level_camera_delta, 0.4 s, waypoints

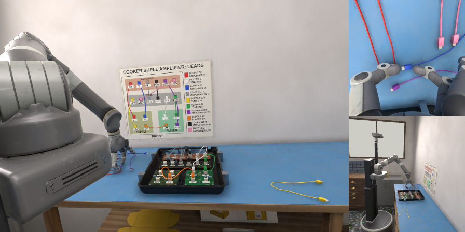R -316 429 936, 1 99 12, 13 -12 98, 29, tips 0 -27 157, 30 124 157, 0 25 160, -30 125 157. Base. Camera 437, -2 19 98, 100 8 0

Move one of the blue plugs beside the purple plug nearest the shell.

R500493499500500500502t500499501i500500500m500500500r500500500 B500500500
